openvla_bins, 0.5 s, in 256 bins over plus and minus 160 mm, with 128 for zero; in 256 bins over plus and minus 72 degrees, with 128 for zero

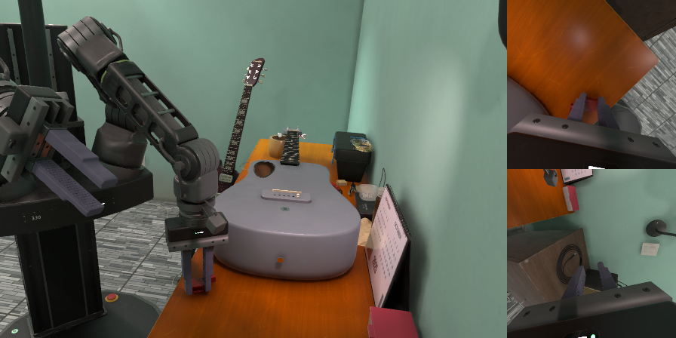R -184 27 464, 77 58 -25, 51 -80 -30, 30. L -110 229 786, -3 94 34, -94 9 -33, 26. Camera 1265, 4 -94 -34

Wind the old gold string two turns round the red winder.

128 128 128 128 128 128 60 129 84 112 123 101 128 1
